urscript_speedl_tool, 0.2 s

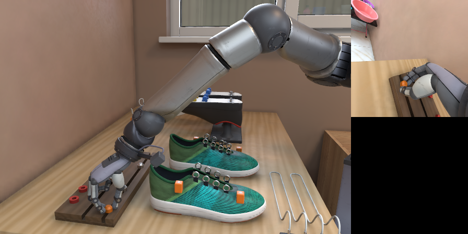R -145 349 549, 0 100 0, -95 0 -32, 12, tips 12 26 105, 20 51 105, 5 49 106, -8 34 56. Base. Camera 382, 0 27 96, 100 0 0

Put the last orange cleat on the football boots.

speedl(in_tool([-0.001, 0.001, -0.014, 0.00, 0.00, 0.00]), a=5)
rq_move(255)
set_thumb([0.005, 0.032, -0.008])
set_index([-0.005, -0.010, -0.001])
set_middle([0.000, -0.009, -0.004])
set_ring([-0.001, 0.000, -0.012])
set_base([0.000, 0.000, 0.00])
